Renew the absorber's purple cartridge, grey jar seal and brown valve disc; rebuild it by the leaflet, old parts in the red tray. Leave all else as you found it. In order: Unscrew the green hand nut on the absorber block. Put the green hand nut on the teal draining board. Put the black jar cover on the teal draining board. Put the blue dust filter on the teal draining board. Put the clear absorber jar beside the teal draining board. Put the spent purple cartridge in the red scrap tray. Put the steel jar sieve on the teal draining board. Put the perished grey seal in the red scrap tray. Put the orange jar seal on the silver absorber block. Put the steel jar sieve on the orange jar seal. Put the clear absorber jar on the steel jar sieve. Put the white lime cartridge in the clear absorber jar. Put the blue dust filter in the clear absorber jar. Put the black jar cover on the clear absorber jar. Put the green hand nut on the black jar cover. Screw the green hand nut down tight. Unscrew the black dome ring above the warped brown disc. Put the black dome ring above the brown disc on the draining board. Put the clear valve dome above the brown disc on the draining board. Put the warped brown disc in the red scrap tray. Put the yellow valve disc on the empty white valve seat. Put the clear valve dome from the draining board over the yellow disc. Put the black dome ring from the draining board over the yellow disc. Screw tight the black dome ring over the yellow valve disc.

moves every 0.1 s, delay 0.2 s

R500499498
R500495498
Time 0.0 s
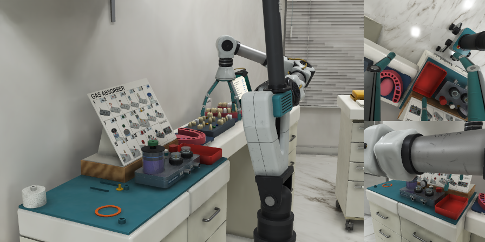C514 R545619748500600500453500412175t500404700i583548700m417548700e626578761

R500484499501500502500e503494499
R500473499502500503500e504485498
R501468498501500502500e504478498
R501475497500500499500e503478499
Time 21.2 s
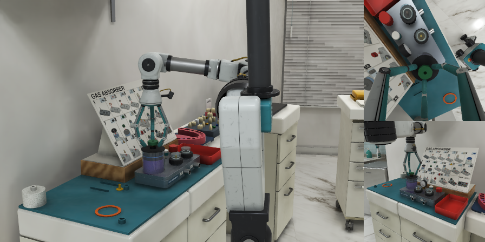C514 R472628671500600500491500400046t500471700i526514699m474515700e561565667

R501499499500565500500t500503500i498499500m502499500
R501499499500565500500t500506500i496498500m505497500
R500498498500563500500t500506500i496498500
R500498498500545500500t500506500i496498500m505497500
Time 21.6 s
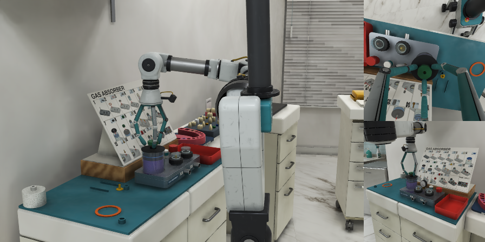C514 R472628671500600500421500438043t500473700i525514699m475514700e561565667

R500498498500523500500t500501499i499500500m505497500
hold
R500498498500502500500m505497500
Rt500508498i493497498m505497498
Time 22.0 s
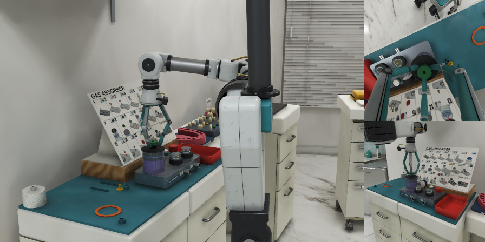C514 R473628671500600500401500484036t500474700i522513700m481511700e561565667

Rt500514497i487493496m511494496
R501498498500497500500t500518495i481489494m517491493
R500498498500479500500i482489494
R500498498500457500500
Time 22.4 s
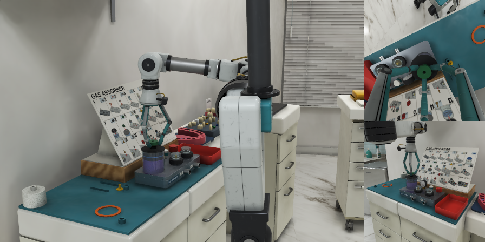C514 R473628672500600500401500485033t500475700i521512699m483510699e561565667

R500498498500442500500t500515496i484488494
R500498498500436500500i484487494
R501498498500435500500t500513497i486489495m515493495
R501498499500434500500t500511497i489490496m512495496
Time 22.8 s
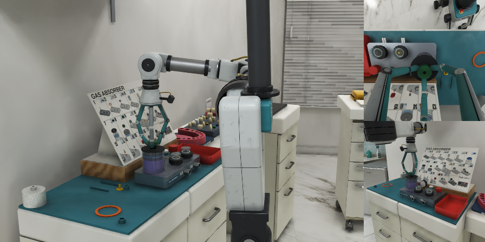C514 R472628671500600500422500437032t500476699i521513699m483509699e561564667

R501498499500434500500
R501498499500434500500t500510498m512494496
R501498499500434500500t500511497i486488495m514492495
R501498500500434500500t500512497i484486494m516491494
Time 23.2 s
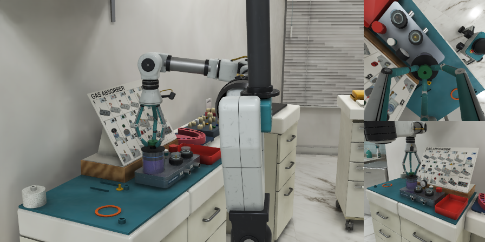C514 R472628671500600500493500400033t500477699i521513699m483511699e561564667

R501498500500434500500t500513496i483485493m518490493
R501498500500434501500
R501498501500434501500
R500498501500435501500t500512497i484485494
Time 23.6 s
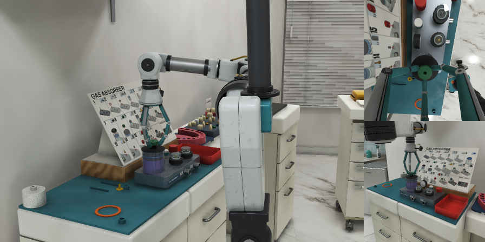C514 R473628671501600500568499427032t500478699i521514699m483511699e561564667

R500498501501435501500
R500498501501434501500
R500498501500434501500i485483494
R499498501500434500500e499503501
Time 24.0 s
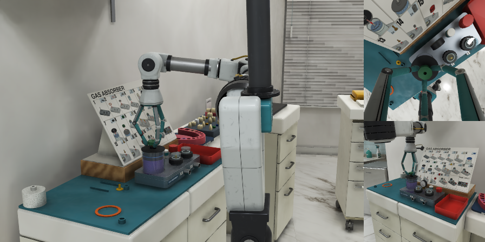C514 R473628671500600500600500500032t500478699i520514699m482511699e561564667

R498498501500434501500
R498498501500434501500i486483494m520492493
R498498501500434501500
R498498500500434501500
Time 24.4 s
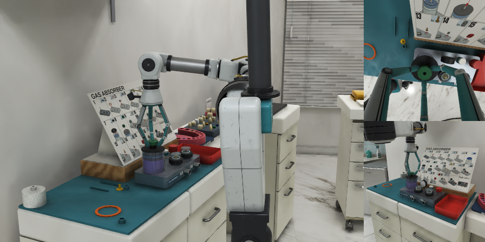C514 R473628671501600499568500573032t500477699i519514699m481510699e561564667

R498498500500434501500t500514496i488484494m521493493
R498498499500434501500
R497498499500434501500m522494492
R497498499500434501500t500512497i490488496m518495494
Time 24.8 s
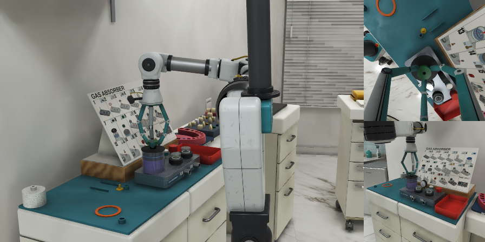C514 R473628671501600500492501600032t500476699i519513699m481510699e561564667

R498498498500434501500t500505499i496495499m507498499
R498498498500437501500t500501500i500501500m499500500
R498498497500455501500t500499500i501501500m498501500
R499498498500477500500t500499500i502501500m499502500
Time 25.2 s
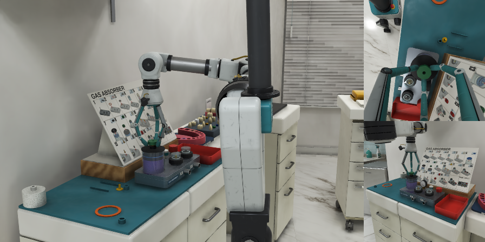C514 R473628672500600500422500563034t500475700i520512699m481509699e561564667

Rt500499500i502501500m499502500
Rt500497499i504502500m497504500
Rt500497499m496504500
hold
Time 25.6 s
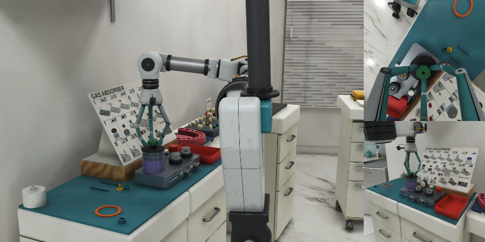C514 R472627671500600500407500537039t500472700i522514699m478511700e561564667

R501499498500502500500
R501499498500520500500t500501500i501500500
R501498498500542500500
R500498499501559500500
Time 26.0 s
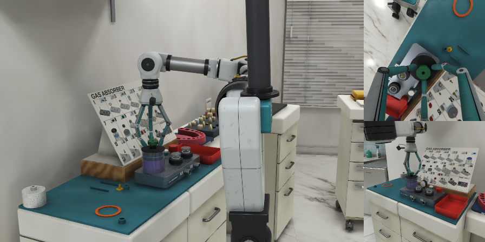C514 R472627671500600500408500539046t500470699i525515699m474514700e561564667

R500498499501564500500
R500499499500565500500
R501499499500566500500
R501499499500566500500
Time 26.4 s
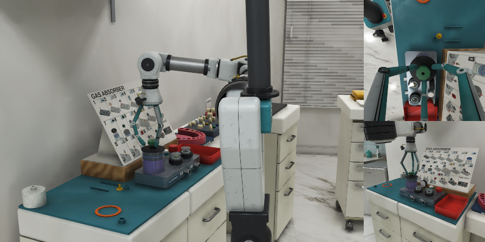C514 R472627671500600500455500589046t500471699i525515699m474514700e561564667

R501498498501566500500
R501498498501566500500
R501498498501566500500
R501498499500566500500
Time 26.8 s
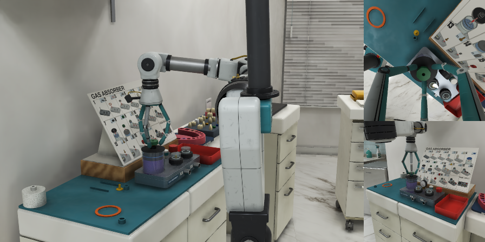C514 R472627671500600500535500594046t500471699i525515699m474514700e561564667

R501499499500566500500
R500499499500565500500
R500498498501565500500
R500498498501566500500
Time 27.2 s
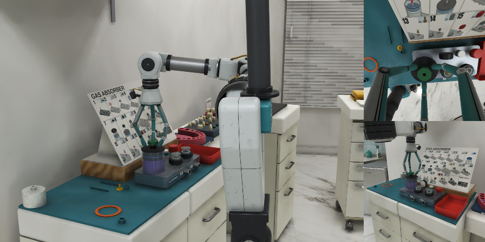C514 R472628671500600500592500538046t500471699i525515699m474514700e561563667

R501499498500566500500
R501499499500566500500e501502501
R501498499500566500500
R501498499500566500500
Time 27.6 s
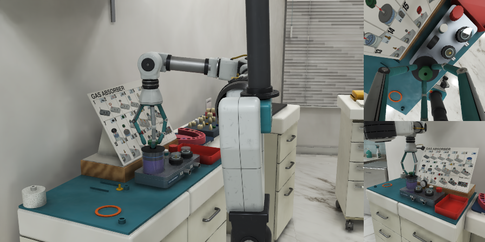C514 R472628671500600500591500459046t500471699i525515699m474514700e561563667

R501499499500565500500
R501498498500565500500
R501498498500566499500
R500499498500566499500
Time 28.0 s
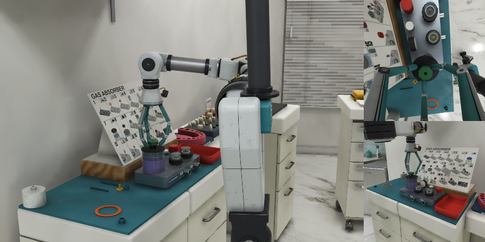C514 R472627671500600500532500405046t500471699i525515699m474514700e561563667

R500499499500566499500
R500498499501566500500
R501498499501566500500t500501500i499499500m502499500
R501499498500565500500t500504500i497498500m505498500
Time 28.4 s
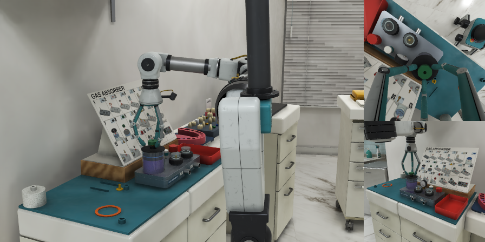C514 R472627671500600500452500412046t500471699i525515699m474514700e561563667

R501499499500563500500
R501498499500545500500t500504500i496498500m505498500
R501498499500523500500t500499500i497498500m504497500
R500498498i496498500m504497500
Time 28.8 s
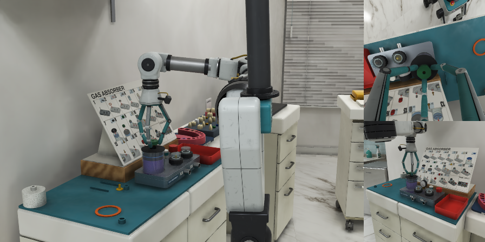C514 R472628671500600500404500473039t500474699i523513699m479513700e561563667

Rt500499500i501500500m504497500
Ri499500500m501500500
Rt500506499i493497498m507497498
Rt500509498i489494497m510495497
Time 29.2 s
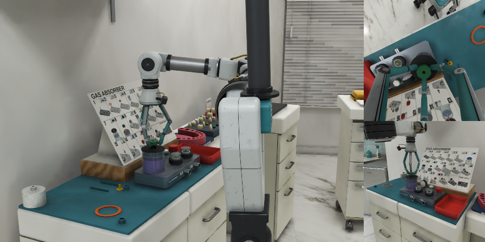C514 R472627671500600500401500484037t500472699i522512700m482510700e561563667

Rt500510498i488494497m511494496
Ri488493497m512494496
Rt500509498
R501498498500499500500
R501498498500482500500
R501498498500460500500e501502501
R501498498500443500500
R501498499500436501500i490491496
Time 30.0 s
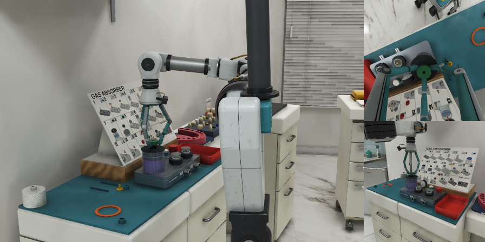C514 R472627671500600500402500478033t500474699i520512699m482509699e561563667

R501499499500435501500
R501498499500434500500
R501498499501434500500t500509498i487489495m514493495
R500498500500434500500t500510497i485488494m516492494
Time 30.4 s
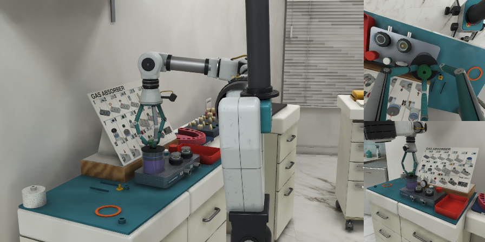C514 R472627671500600499443499418033t500475699i521513699m483510699e561563667

R501498500500435501500t500511497i483487494m517490494
R501498500500435501500m517490493
R500498501501434501500
R500498501501434500500i483486493m518490493
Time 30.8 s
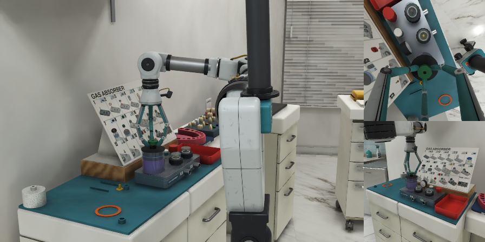C514 R472627671500600499521499402033t500476698i521513699m483511699e561563667

R500498501500434500500e499503501
R499498501500434501500t500509497i484484493m518490493
R499498501500434501500
R499498501500434501500
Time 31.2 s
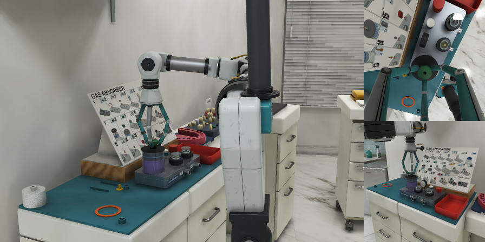C514 R473627671501600500586499449033t500477698i520514699m482511699e561563667

R499498501500434501500
R498498501500434501500t500509498i486484494m520492493
R498498501500435501500
R497498500500435501500
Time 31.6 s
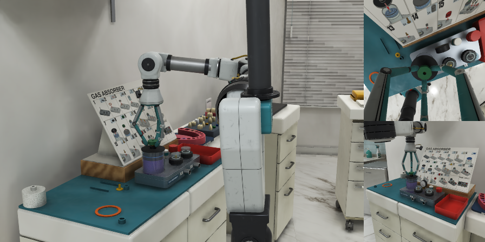C514 R473627671501600499596499529033t500477698i519513699m481510699e561563667

R497498500500434501500i488485495m521493493
R497498500500434501500
R497498499500434501500
R497498499500434501500
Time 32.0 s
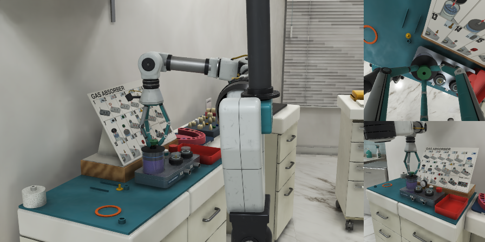C514 R473627671501600500545500589033t500476698i519513699m481510699e561563667

R497498498499434501500
R497498498499434501500t500510497i489488496m519495494e501503501
R498498498499434501500t500504499i495495499m508498498
R498498497500435501500t500501500i500501500m499500500
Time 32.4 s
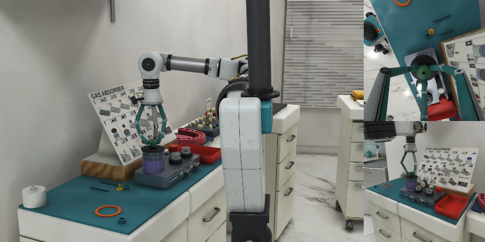C514 R473627672501600500465500594033t500475699i520511699m482510699e561563667

R499498497500452501500t500499500i500501500m498501500
R499498497t500499500i501501500m498502500
R500498498500492500500t500498500i502501500
Rt500498500i503502500m499502500
